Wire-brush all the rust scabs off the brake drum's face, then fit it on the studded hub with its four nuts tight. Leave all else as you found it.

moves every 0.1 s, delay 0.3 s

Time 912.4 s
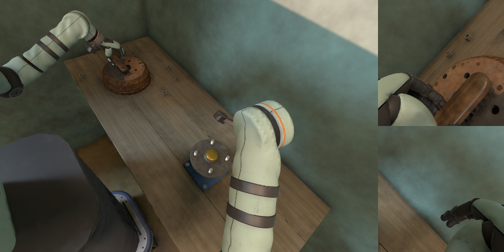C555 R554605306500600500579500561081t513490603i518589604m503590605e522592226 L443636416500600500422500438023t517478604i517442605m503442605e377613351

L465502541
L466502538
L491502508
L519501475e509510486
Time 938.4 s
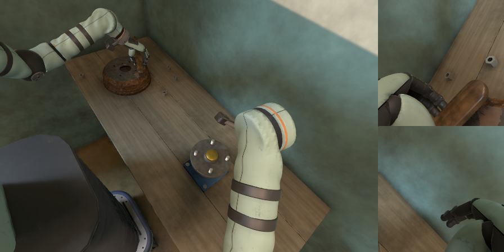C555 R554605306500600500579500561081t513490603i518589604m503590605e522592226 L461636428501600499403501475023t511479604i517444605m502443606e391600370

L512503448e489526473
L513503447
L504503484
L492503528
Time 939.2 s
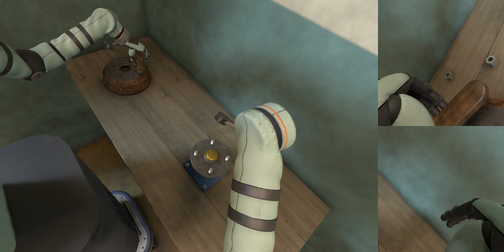C555 R554605306500600500579500561081t513490603i518589604m503590605e522592226 L460636431501600499403501475023t511479604i517444605m502443606e391600370

L512503448e489526473
L513503447
L504503484
L492503527
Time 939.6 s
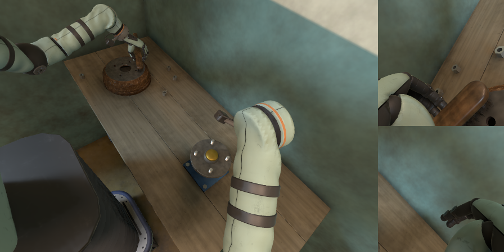C555 R554605306500600500579500561081t513490603i518589604m503590605e522592226 L462636420501600500403501475023t510479604i517444605m502443606e389603367

L485503550
L483503550
L493503514
L506503471
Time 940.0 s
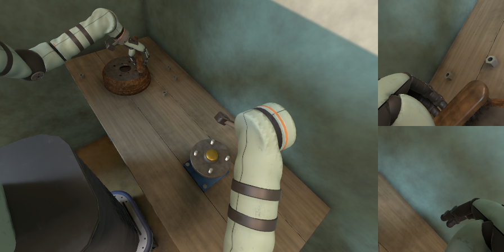C555 R554605306500600500579500561081t513490603i518589604m503590605e522592226 L461636428501600499403501475023t511479604i517444605m502443606e391600370

L513503448e489526473
L513503446e493523473
L506503481
L496503523
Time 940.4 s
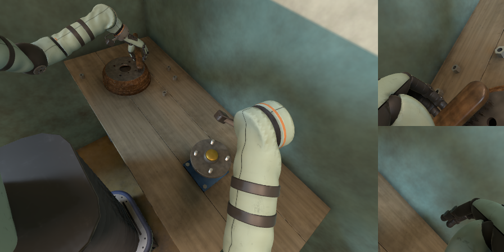C555 R554605306500600500579500561081t513490603i518589604m503590605e522592226 L462636423501600500403501475023t510479604i517444605m502443606e389603367

L491503545
L490503545
L497503515
L505503480
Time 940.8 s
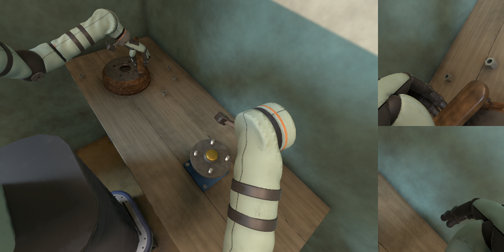C555 R554605306500600500579500561081t513490603i518589604m503590605e522592226 L462636427501600499403500475023t511479604i517444605m502443606e392601370

L510503462t507460480m502517493
L510503461
L503503487
L494503519
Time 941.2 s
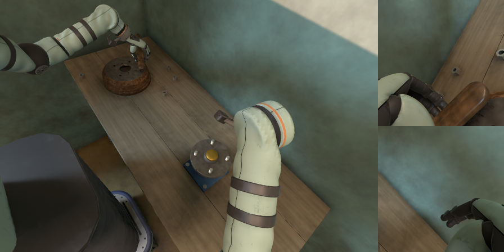C555 R554605306500600500579500561081t513490603i518589604m503590605e522592226 L464636423501600500403501475023t510480604i517444605m502443606e391602368

L488503536e512486515
L487503537
L495503510
L504503478
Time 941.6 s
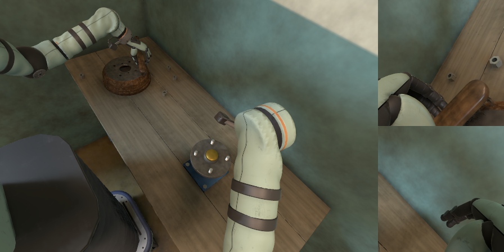C555 R554605306500600500579500561081t513490603i518589604m503590605e522592226 L463636428501600499403501475023t512480604i517444605m502444605e393600370

L509503461
L509503461
L502503488
L494503520
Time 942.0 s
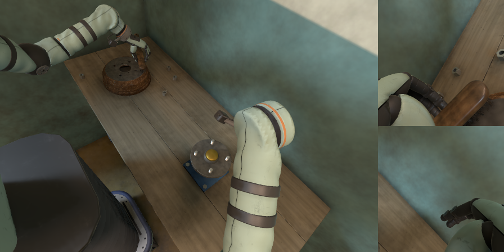C555 R554605306500600500579500561081t513490603i518589604m503590605e522592226 L464636424501600500403501475023t511480604i517444605m502444605e391602368

L489503536
L488503536
L494503510
L503503478
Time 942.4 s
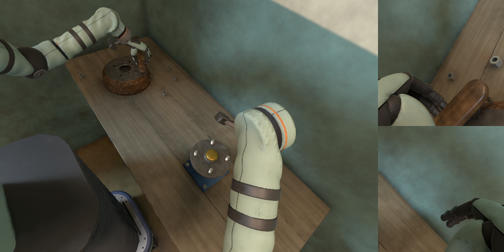C555 R554605306500600500579500561081t513490603i518589604m503590605e522592226 L463636428501600499403500475023t512480604i517444605m502444605e393600370

L509503461e493520480
L510503461
L502503488
L493503519
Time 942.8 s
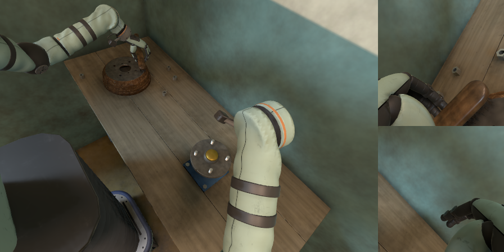C555 R554605306500600500579500561081t513490603i518589604m503590605e522592226 L464636422501600500403501475023t511480604i517444605m502444605e391602368

L489503536
L488503537
L494503513
L502503484
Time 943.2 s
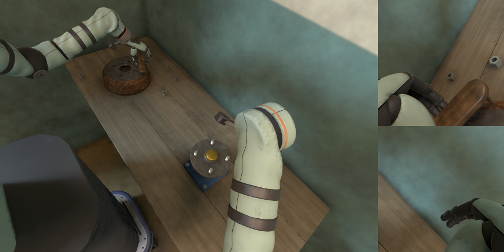C555 R554605306500600500579500561081t513490603i518589604m503590605e522592226 L463636428501600499403501475023t513480604i517444605m502444605e393600370

L507503468
L508503465
L505503476
hold
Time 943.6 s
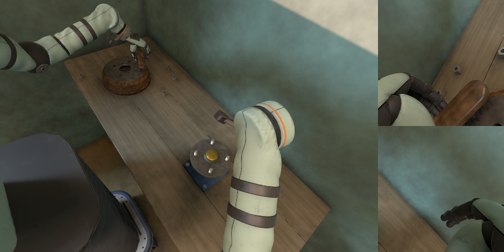C555 R554605306500600500579500561081t513490603i518589604m503590605e522592226 L463636425501600500403501475023t512480604i517444605m502444605e391601369

hold
hold
L499493499
L500483497500501500500e502498502
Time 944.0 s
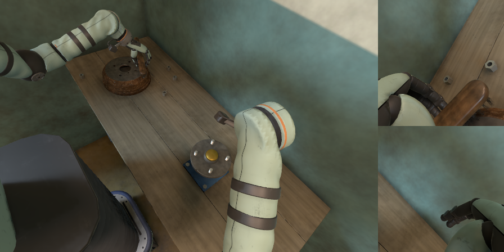C555 R554605306500600500579500561081t513490603i518589604m503590605e522592226 L464636421501600500403500475023t512480604i517444605m502444605e390603367

L505478490500505500500
L510481480500509500500
L515492468500515500500
L521503458500521500500
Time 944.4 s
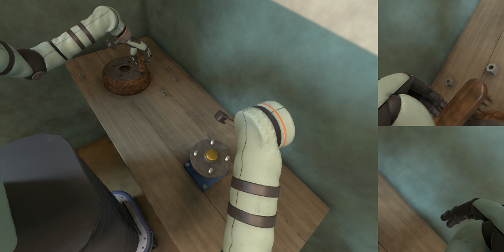C555 R554605307500600500579500561081t513490603i518589604m503590605e522592226 L466630418500600499402500480023t512480604i517444605m502444606e390603368

L524508454500523500500
L524509454500523500500e516507491
L524509454500523500500e518507490
L523509454499523500500e519504491
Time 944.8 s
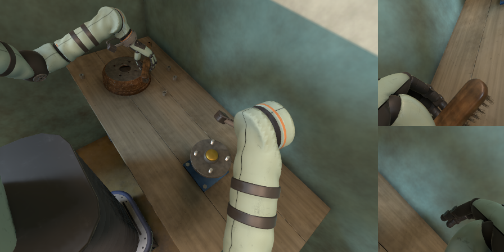C555 R554605306500600500579500561081t513490603i518589604m503590605e522592226 L475632400500600500401500511023t512480604i517444605m502444606e393604366

L523508455499523500500e521502492
L524508455500523499500
L523509455500523499500
L523508455500523500500
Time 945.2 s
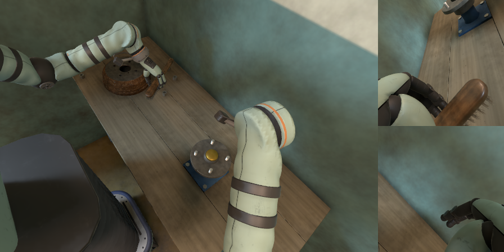C555 R554605306500600500579500561081t513490603i518589604m503590605e522592226 L484636382499600499408500540023t512480604i517444605m502444606e401606361

L522508456500522500500
L521508459500521499500
L516509469500516499500e524498487
L509510481500510500500
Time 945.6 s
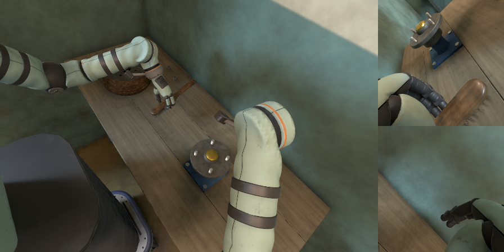C555 R554605306500600500579500561081t513490603i518589604m503590605e522592226 L495642360500600500431500572023t512480604i517444605m502444606e411606357

L503512489500505500500
L501514496
L500514499
L499511500
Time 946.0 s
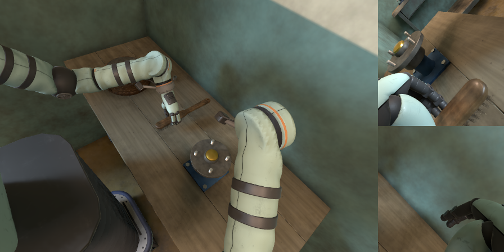C555 R554605306500600500579500561081t513490603i518589604m503590605e522592226 L499646353499600500441500581023t512480604i517444605m502444606e418606353

L499506500e500499503
hold
hold
hold
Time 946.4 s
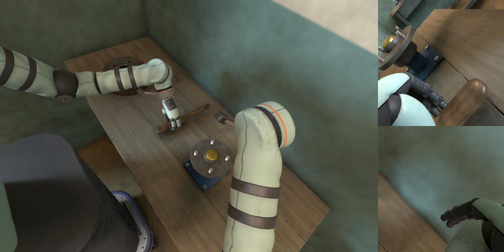C555 R554605306500600500579500561081t513490603i518589604m503590605e522592226 L499652353500600499441500581023t512480604i517444605m502444606e419606352

hold
L499498499
Lt502478493i500514496m501509497
Lt501500500i500501500m500501500
Lt500501500i500499500m500499500
Lt500501500i500498500m500498500
Lt500500499i500498500m500498500
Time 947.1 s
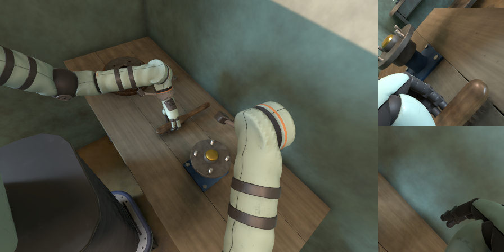C555 R554605306500600500579500561081t513490603i518589604m503590605e522592226 L499652353500600500441500581025t512481605i517443605m502443606e418606352

Lt500501500i500498500m500497500
Lt500507500i500492500m500493500
Lt500510500i500488500m501489499
Lt500508500i501491500
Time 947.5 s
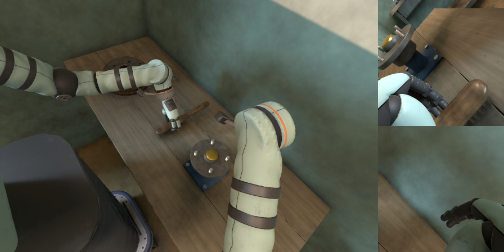C555 R554605306500600500579500561081t513490603i518589604m503590605e522592226 L499652353500600500441500581029t513483604i517441605m502441606e418606352

Lt500504500i501496500
Lt500501500
hold
Lt500499500
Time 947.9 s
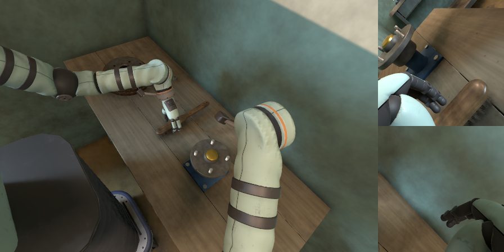C555 R554605306500600500579500561081t513490603i518589604m503590605e522592226 L499652353500600500441500581049t512492604i518430605m503430605e418606352

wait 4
L498499500
hold
hold
hold
L499488500t500506500i500494500m500495500
L498477501500499500500t500511500i500489500m500489500
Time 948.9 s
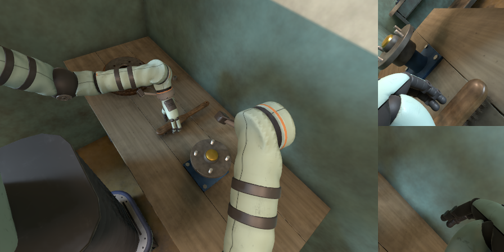C555 R554605306500600500579500561081t513490603i518589604m503590605e522592226 L499652353500600500441500581049t512491604i518430605m503430605e418606352

L493472506500496501500t500512500i500488500m500488500
L486473512500492501500
L475481523500484502500
L465490532500477504500
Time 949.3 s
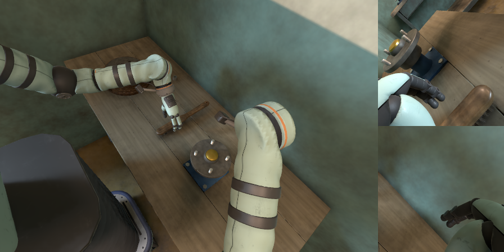C555 R554605306500600500579500561081t513490603i518589604m503590605e522592226 L498644354499600500439500579068t512501605i518420606m503420605e416606355

L461494537500475504500e463505507
L461494538500474504500e464504505
L462494537501474504500e466501506
L461494537501474505500e467499505
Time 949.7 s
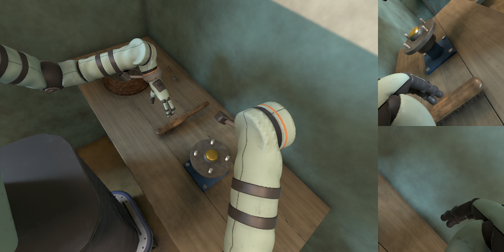C555 R554605306500600500579500561081t513490603i518589604m503590605e522592226 L483639369495600499415496553075t512504604i518417606m503417605e402607360

L461494536501474505500
L462495536501474504500
L462494537501474504500
L462494537501475504500e477495503
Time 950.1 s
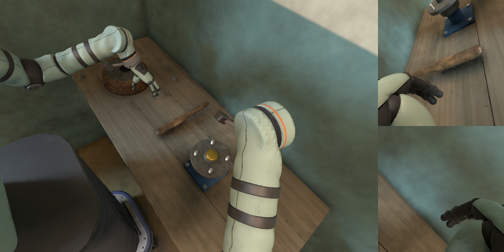C555 R554605306500600500579500561081t513490603i518589604m503590605e522592226 L468637384489599497403490520075t512504604i518417606m503417605e386607362

L461494537501475505500e480495502
L462494536501474505500e482494503
L465494534501476504500e485493503
L467495530501478504500e488493503
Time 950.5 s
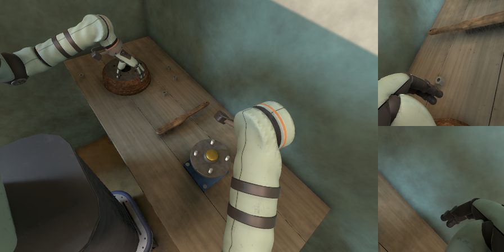C555 R554605306500600500579500561081t513490603i518589604m503590605e522592226 L449634403485599492404483476075t512504604i518417606m503417605e375605364

L475495522501484503500
L484497514501490502500
L493498507501495501500
L498498501
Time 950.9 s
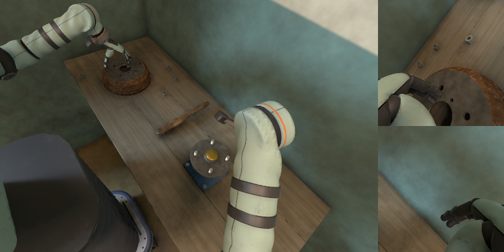C555 R554605306500600500579500561081t513490603i518589604m503590605e522592226 L438633414483598489415480451075t512504604i518417606m503417605e369602365

hold
hold
hold
hold
hold
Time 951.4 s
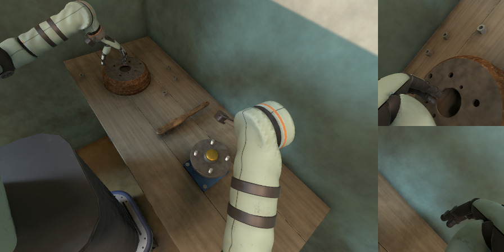C555 R554605306500600500579500561081t513490603i518589604m503590605e522592226 L436633416483598489417479448075t512504604i518417606m503417605e368601365

L501498498
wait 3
Lt499511497i500506500m500510500
Lt498519493
Lt498519492i500506500
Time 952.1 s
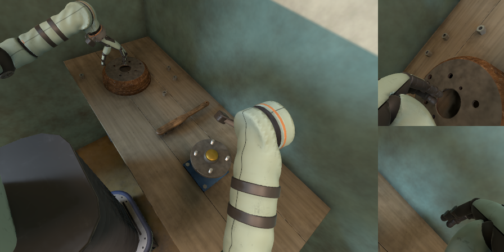C555 R554605306500600500579500561081t513490603i518589604m503590605e522592226 L436633416483598489417479448075t512505604i518417606m503417605e369602365

Li500505500
hold
hold
hold
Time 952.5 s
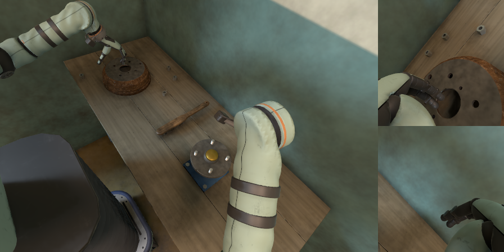C555 R554605306500600500579500561081t513490603i518589604m503590605e522592226 L436633416483598489417479448081t510522598i518424606m503427605e369602365

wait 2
L499507499
L499516499
L500522499
L500524499
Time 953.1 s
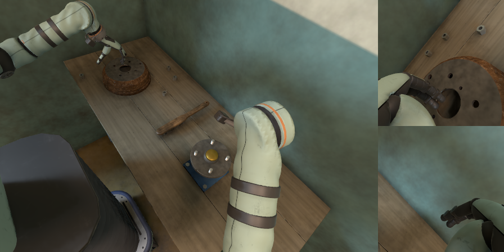C555 R554605306500600500579500561081t513490603i518589604m503590605e522592226 L436635416483598488417479448081t510523598i518426606m503427605e369602365

L499524499
L499522499
L500518498
L500513498
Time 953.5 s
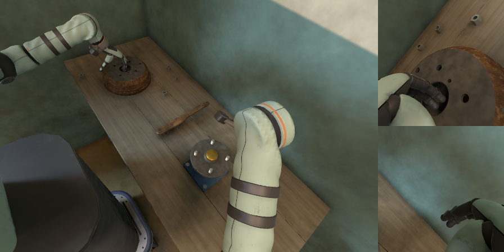C555 R554605306500600500579500561081t513490603i518589604m503590605e522592226 L436645416483598488417479448081t510523597i518426606m503427605e370605362

L500506499
Lt500503498
Lt500503498
Lt500503498
